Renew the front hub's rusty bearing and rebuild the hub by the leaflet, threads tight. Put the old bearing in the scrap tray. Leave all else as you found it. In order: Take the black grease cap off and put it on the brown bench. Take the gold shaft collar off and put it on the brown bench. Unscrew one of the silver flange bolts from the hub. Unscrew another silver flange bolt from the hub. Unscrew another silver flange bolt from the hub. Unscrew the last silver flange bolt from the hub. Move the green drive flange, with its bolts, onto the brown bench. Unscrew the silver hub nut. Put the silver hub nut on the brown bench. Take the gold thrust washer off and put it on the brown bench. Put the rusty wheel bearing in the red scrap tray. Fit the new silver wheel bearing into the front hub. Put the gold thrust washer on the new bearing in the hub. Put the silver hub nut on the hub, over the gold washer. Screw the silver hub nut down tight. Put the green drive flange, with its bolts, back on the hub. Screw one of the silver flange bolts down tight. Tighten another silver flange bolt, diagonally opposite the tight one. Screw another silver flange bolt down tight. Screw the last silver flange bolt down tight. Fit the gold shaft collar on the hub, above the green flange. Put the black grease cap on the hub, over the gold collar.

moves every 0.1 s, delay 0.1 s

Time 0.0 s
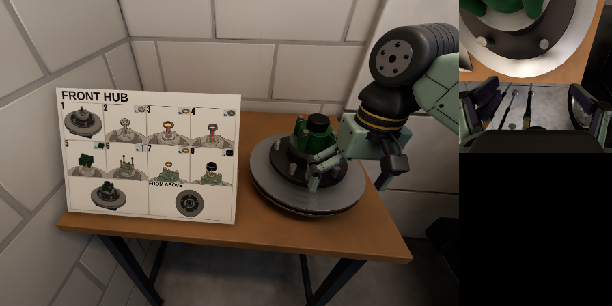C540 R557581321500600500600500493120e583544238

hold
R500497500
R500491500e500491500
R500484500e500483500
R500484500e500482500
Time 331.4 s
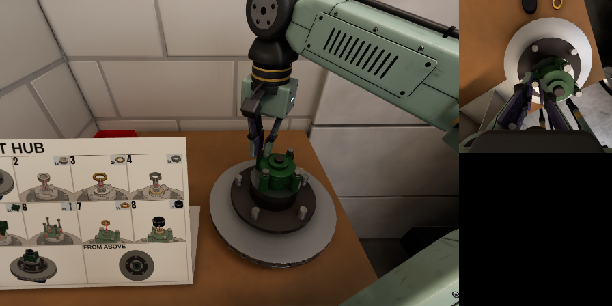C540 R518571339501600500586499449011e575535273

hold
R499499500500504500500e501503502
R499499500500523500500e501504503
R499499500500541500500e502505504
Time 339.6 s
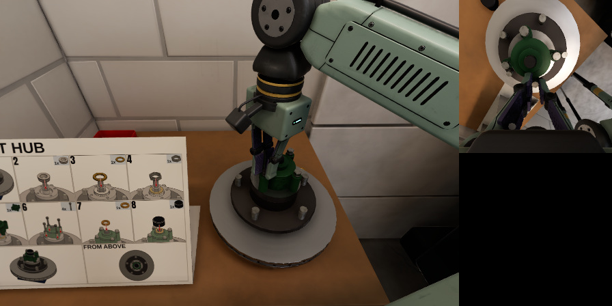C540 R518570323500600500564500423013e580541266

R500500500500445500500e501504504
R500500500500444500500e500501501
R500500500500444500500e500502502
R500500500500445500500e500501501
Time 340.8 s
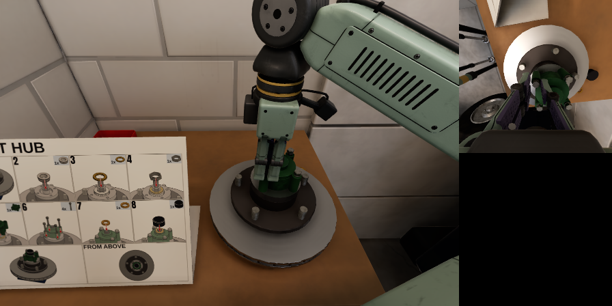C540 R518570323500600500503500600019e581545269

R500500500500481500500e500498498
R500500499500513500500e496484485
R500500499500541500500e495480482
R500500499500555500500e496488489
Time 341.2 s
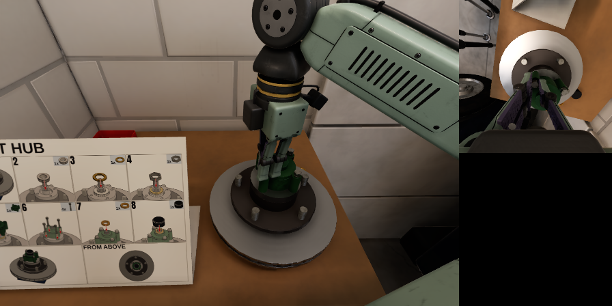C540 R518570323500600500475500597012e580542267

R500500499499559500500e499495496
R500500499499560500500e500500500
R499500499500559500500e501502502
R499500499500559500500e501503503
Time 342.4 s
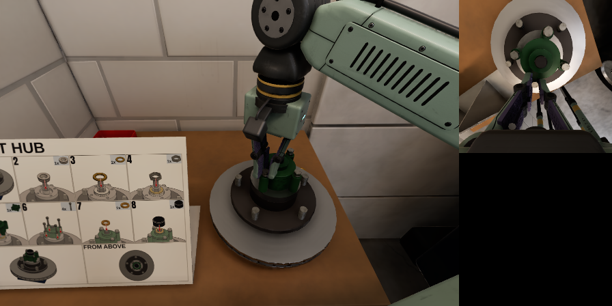C540 R518570323500600500579500439012e580539264

R499499500500514500500
R499499500500503500500
hold
R499499500500497500510
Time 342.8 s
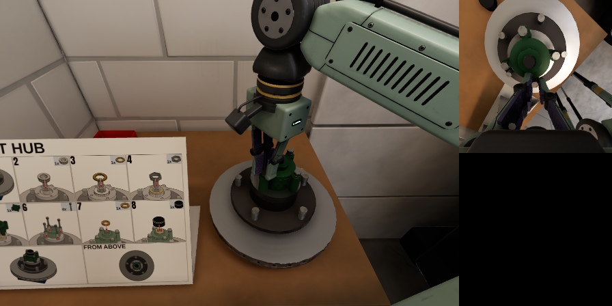C540 R518570323500600500556500417012e579539264

R499499500500478500507
R499500500500457501500e505521518
R500501501500447501500e504517514
R500500501500445500500e501506506
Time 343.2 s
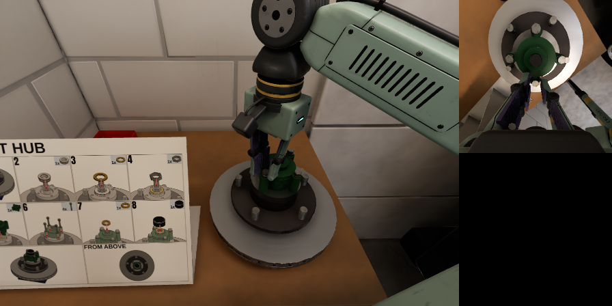C540 R518570323500600500578500438019e581543268

R500500500500444499500e500498499
R500500500500444500500e500499499
R500500500500444500500e500500500
R500500500500444500500e500499499
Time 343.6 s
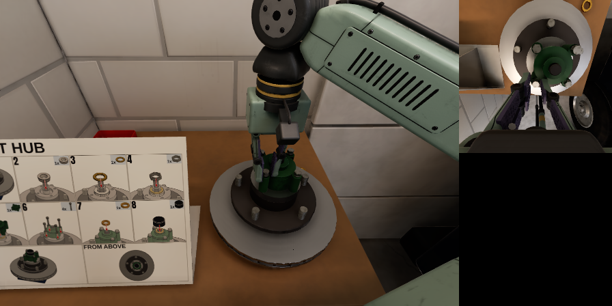C540 R518570323500600500599500513019e581545269

R500500500500445500500e500500500
R500500500500445500500e500499499
R500500500500445500500e501502501
R500500500500445500500e500500500
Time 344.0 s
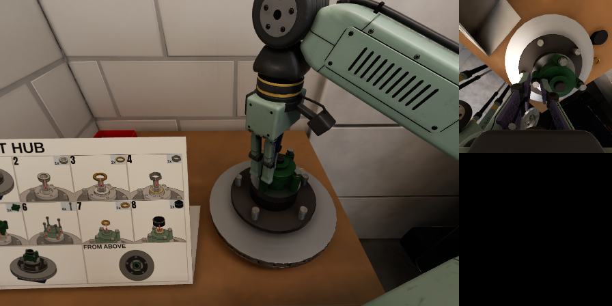C540 R518570323500600500558500581019e581544269

R500500500500445500500e500498498
R500500500501448500488e500499498
R500500500501461500500e501502500
R500500500500481500500e499498498
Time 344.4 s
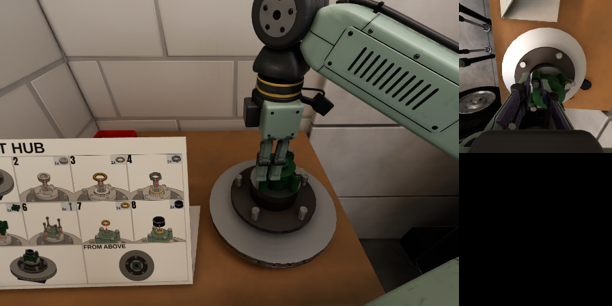C540 R518570323500600500483500599018e581544269

R500500499499513500500e496484486
R500500499500541500500e495481483
R500500499500556500500e497490492
R500500499500559500500e499496497
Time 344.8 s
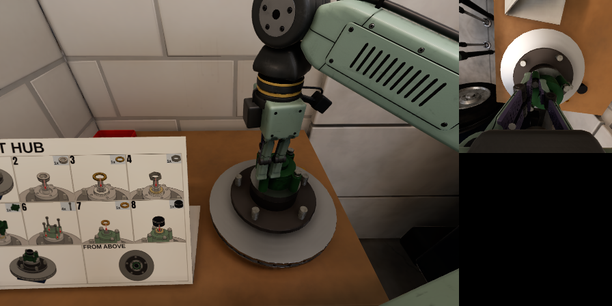C540 R518570323500600500493500600012e580540265

R500500499499559500500e499498499
R500500499499558500500e500500501
R500500499500559500500e501503502
R499500499500557500500e500500500
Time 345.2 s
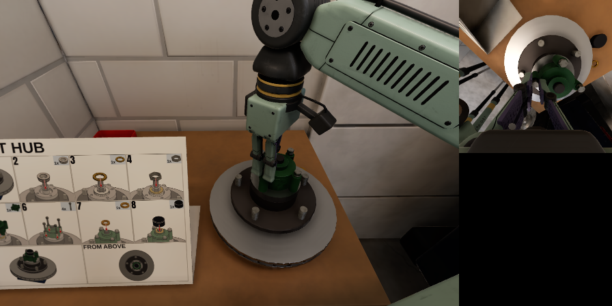C540 R518570323500600500571500571012e580539264

R499500499500559501500e500500500
R499500499500558501500e500501501
R499500499500557501500e501504503
R499500499499558501500e499499500
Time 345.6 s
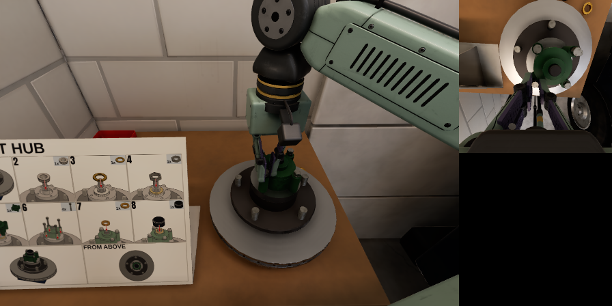C540 R518570323500600501600500496012e580539264

R499500500499557501500e499498499
R499500500500554500500e500499499
R499500500500535500500
hold
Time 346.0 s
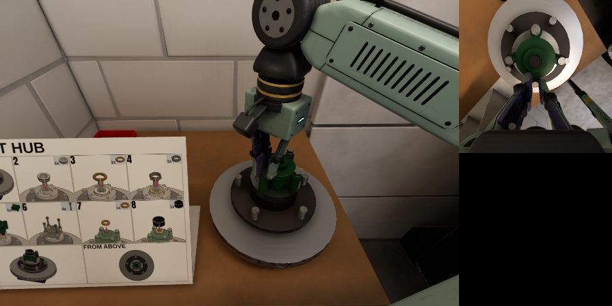C540 R518570323500600500565500424012e579539264

hold
R499500500500500500500
hold
R499500500500496500510
R499500500500477500507
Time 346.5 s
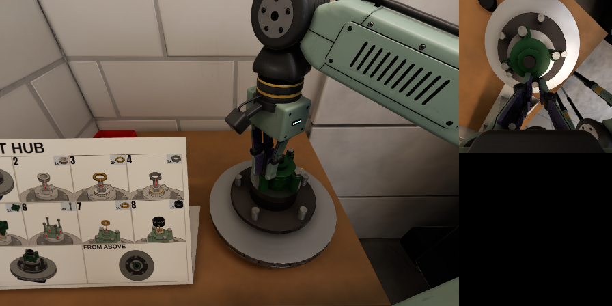C540 R518570323500600500555500417012e579538264

R499500500500457500500e506520518
R500500501500446501500e504517514
R500500500500445500500e501506505
R500500500500444500500e500502502
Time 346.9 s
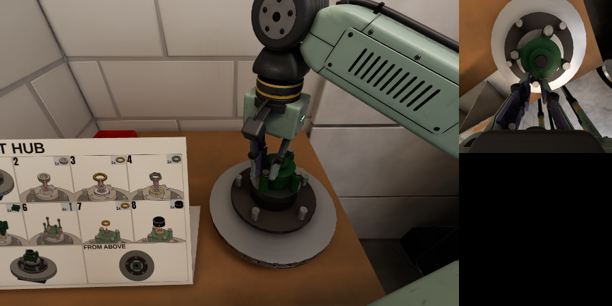C540 R518570323500600500589500454019e581544269

R500500500500444500500e500500501
R500500500500444500500e500499499
R500500500500446500500e500499500
R500500500500444500500e500499499
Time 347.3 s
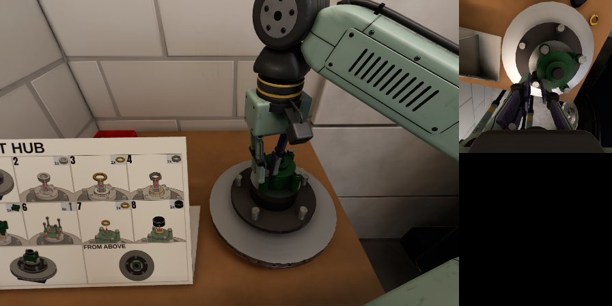C540 R518570323500600500594500533019e581545269

R500500500500444500500e499497497
R500500500500444500500e500500500
R500500500500445500500e500501501
R500500500501444500500e500501501
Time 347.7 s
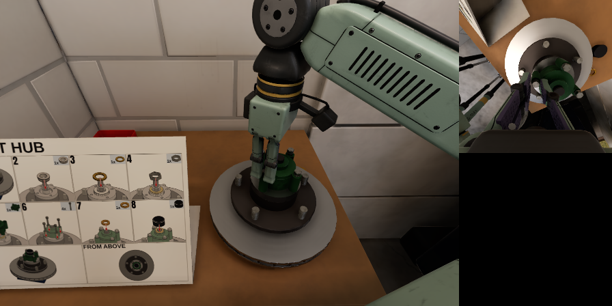C540 R518570323500600500542500591019e581544269

R500500500501448500488e500500499
R500500500500462500500e500501501
R500500500500481500500
R500500499500513500500
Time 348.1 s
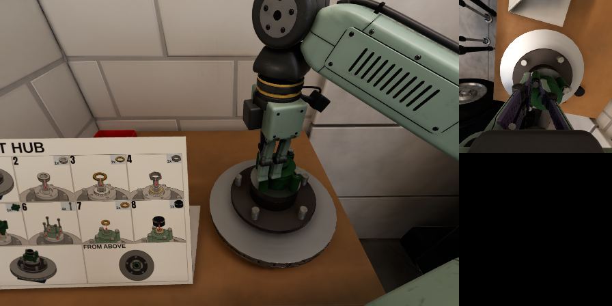C540 R518570323500600500472500596013e581545269

R500500499500541500500
R500500499500555500500e495482485
R500500499499559500500e498493495
R500500499499559500500e499497499
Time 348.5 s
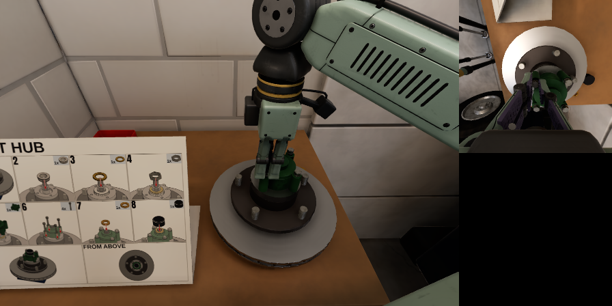C540 R518570323500600501514499599012e580540265

R500500499499557500500e499498499
R500500499500558500500e500500500
R500500499500558500500e501502502
R499500499499559501500e500500500
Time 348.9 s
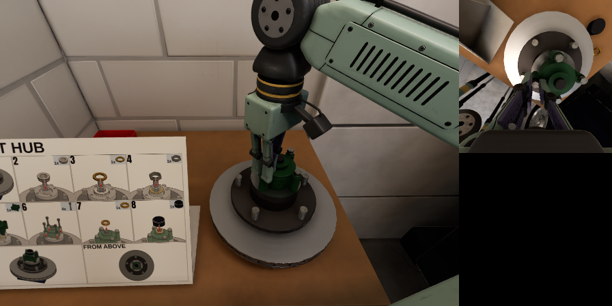C540 R518570323500600500583500556012e580539264

R499500499499557501500e500500500
R499500499500557500500e501502502
R499500499500557500500e501504503
R499500499500559500500e499499499
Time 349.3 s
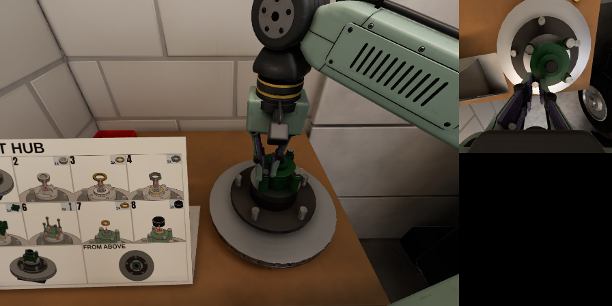C540 R518571323500600500597500475012e580540265

R499500500500555501500e499497497
R499500500500536501500
hold
hold
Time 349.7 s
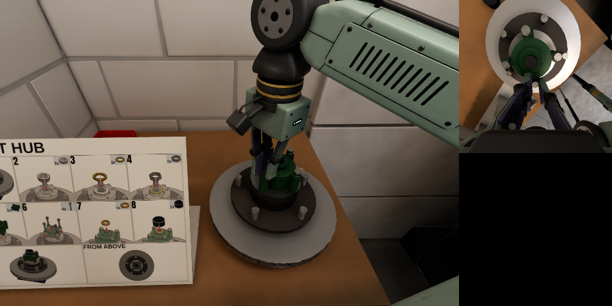C540 R518570323500600500557500418012e579538264

hold
R499500500500478500510
R499500500500455500507e507526523
R499500500500444501500e505519516
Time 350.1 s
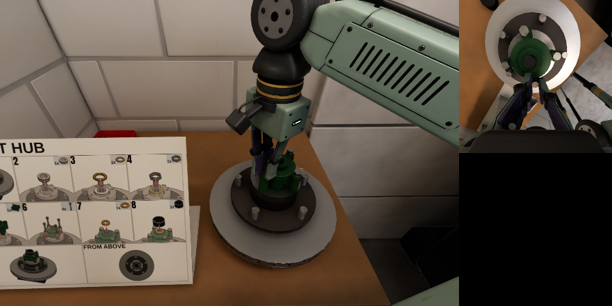C540 R518570323501600500564500423012e580540265

R500500500500443500500e502507506
R500499499500445500500e500500501
R500500500500445500500e499498499
R500501501500445500500e499497497
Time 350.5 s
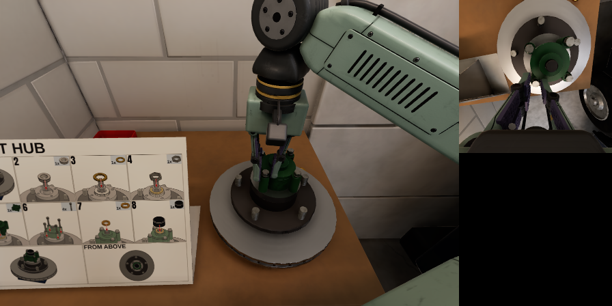C540 R518570323500600500600500494019e581545270

R500500500500445500500e499499499
R500500500500445500500e500499499
R500500500500444500500e500501502
R500500500500445500500e500501502
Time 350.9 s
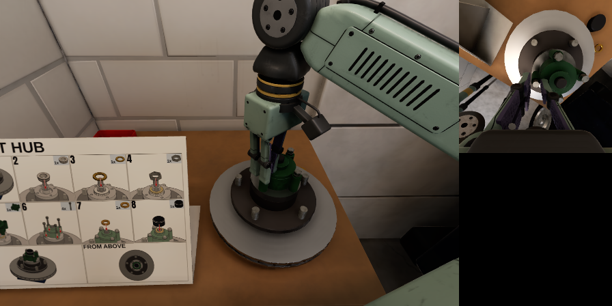C540 R518570323500600500573500568019e581544269

R500500500500444500500e501502501
R500500500501444500500e500500500
R500500500501446500488e500498497
R500500500500462500500e500499499
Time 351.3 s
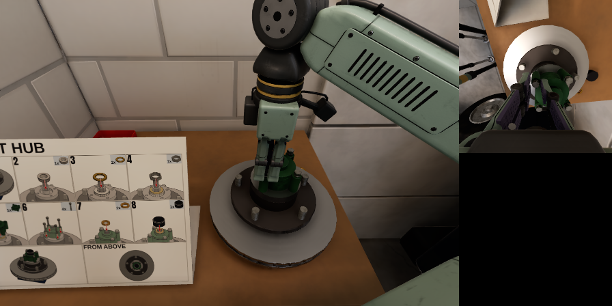C540 R518570323500600500502500600019e581545269

R500500500500481500500
R500500500500513500500e497489491
R500500499500541500500
R500500499500556500500e495483485
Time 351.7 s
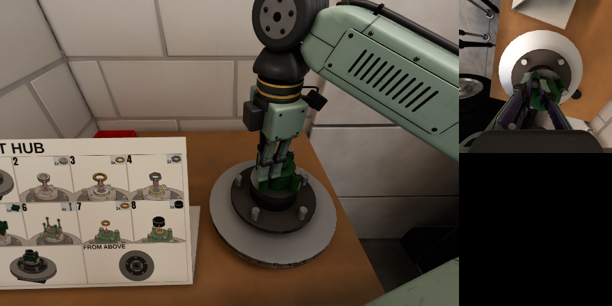C540 R518570323500600500475500597012e581543268

R500500499499559500500e499496497
R500500499499558500500e501503503
R500500499499558500500e500500501
R500500499500559500500e499499499
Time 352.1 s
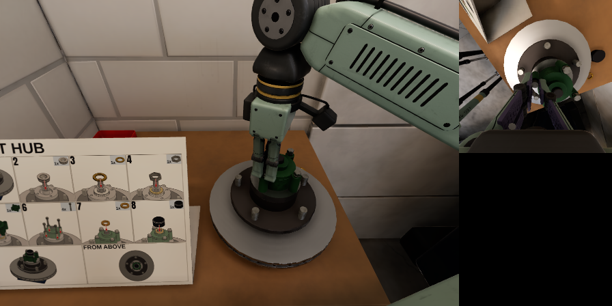C540 R518571323500600500553500585012e580540265

R499500499500558500500e500500500
R499500499500558500500e501502502
R499500499500558501500e500500500
R499500499500558501500e500501500
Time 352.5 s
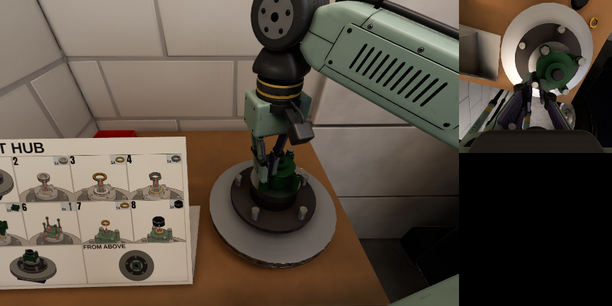C540 R518571323501600500599499516012e580540265

R499500499500558501500e500502502
R499500499499559501500e500503504
R499500500500554501500e499497498
R499500500500535500500
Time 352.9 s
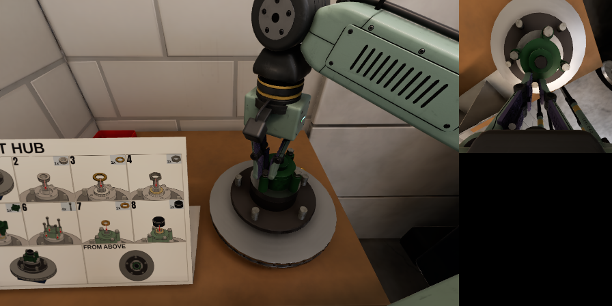C540 R518571323500600500579500438012e580540265

R499500500500514500500
hold
hold
R499499500500478500510
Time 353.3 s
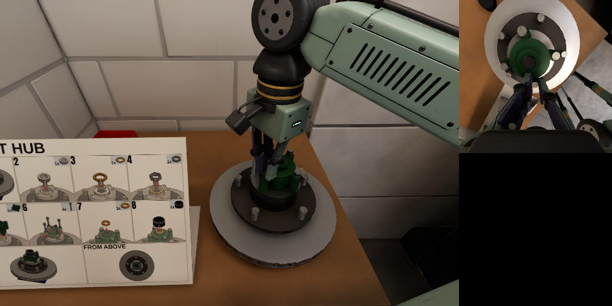C540 R518571323500600500555500417012e579538263

R499499500500456500507e507525522
R499500500500446501500e504520518
R500501500500446500500e501507506
R500500500500446500500e500500500
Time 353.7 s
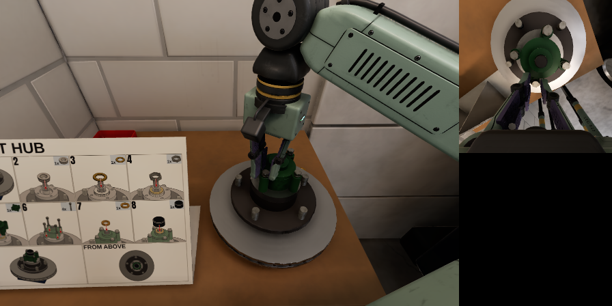C540 R518571323500600500588500453019e581545269

R500500500500446500500e500500500
R500500500500446500500e499497498
R500500500500445500500e500500501
R500500500500447500500e500500500
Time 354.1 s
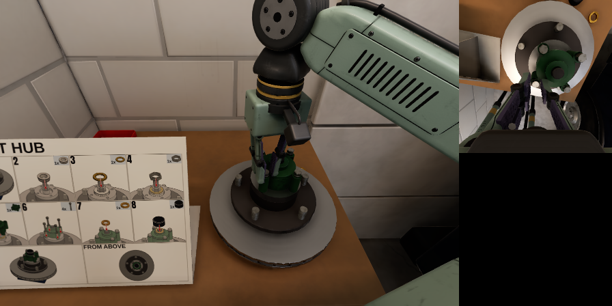C540 R518571323500600500595500530019e581545269

R500500500500445500500e500501501
R500500500500447500500e499499500
R500499500500446500500e500498498
R500500500500446500500e500499499
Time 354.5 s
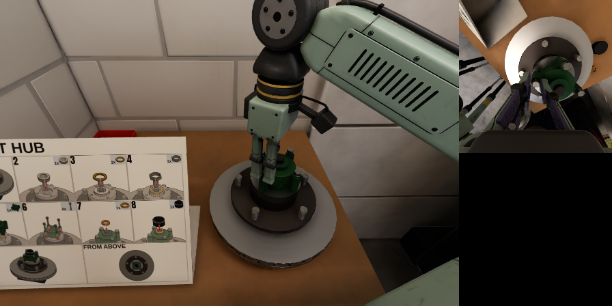C540 R518570323500600500546500589019e581545269

R500500500500447500500e501503503
R500500500500447500500e501502501
R500500500500449500488e500500499
R500500500500461500500e500501501
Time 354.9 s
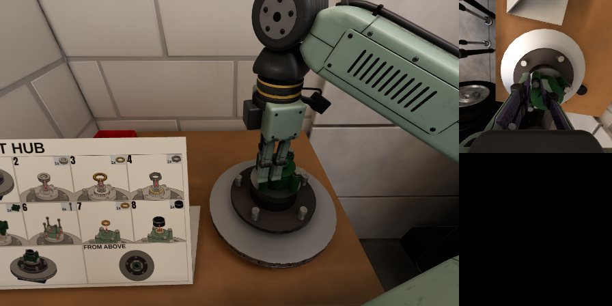C540 R518571323500600500471500596019e581545270

R500500500500481500500e500498498
R500500500500512500500e497484486
R500500499500540500500e495478479
R500500499500554500500e496487488
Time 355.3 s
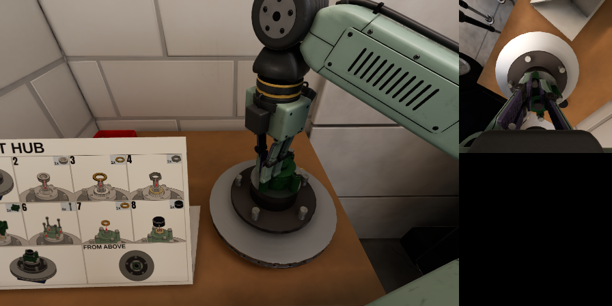C540 R518571323500600500446500584012e581543267

R500500499500557500500e499498498
R500500499499557500500e501503502
R500500499499556500500e500500501
R500500499499557500500e500500501
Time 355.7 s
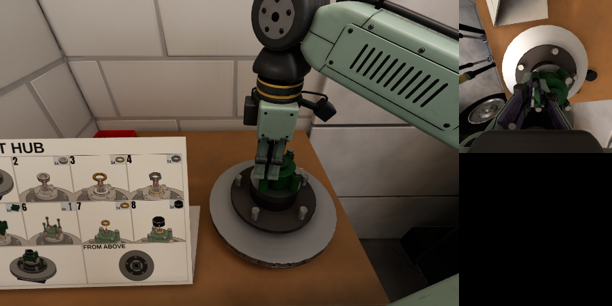C540 R518570323500600500522500598012e580540265

R500500499500556500500e499498498
R499500499500557500500e500499499
R499500499499556500500e501501502
R499500499499555501500e500501501
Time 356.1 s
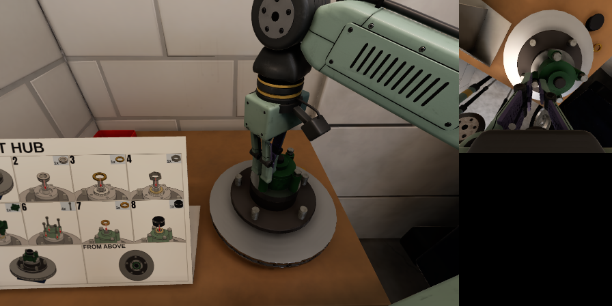C540 R518571323500600501586499550012e580539264

R499500499500556501500e500500499
R499500499500557500500e500501500
R499500499500557500500e500500500
R499500500500557501500e500501501
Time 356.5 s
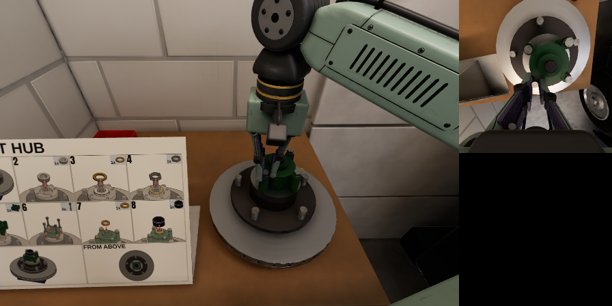C540 R518571323500600500596500473011e580539264

R499500500500552501500e501502502
R499500500500534501500e501503502
hold
hold
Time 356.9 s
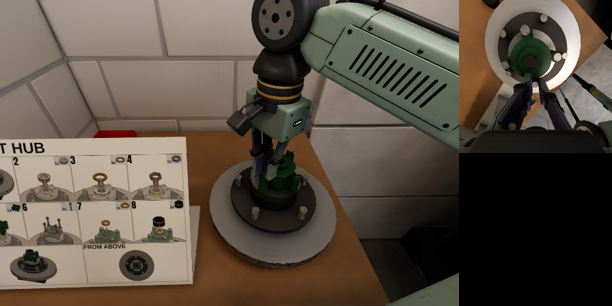C540 R518571323500600500557500418011e580540265

hold
R499500500500477500510
R499500500500455500507e504516514
R499500500500445500500e502509508
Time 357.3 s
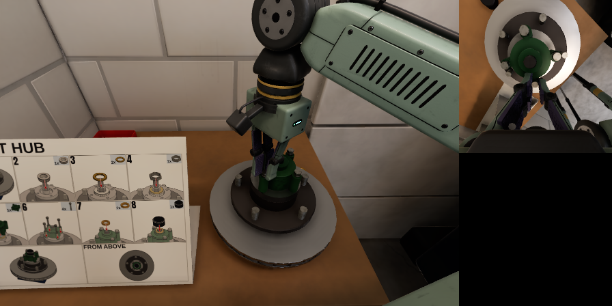C540 R518571323500600500565500424013e581542267

R500500500500445500500e500501501
R500500500500444500500e501502502
R500500501500444500500e501501501
R500500500500445500500e501502501
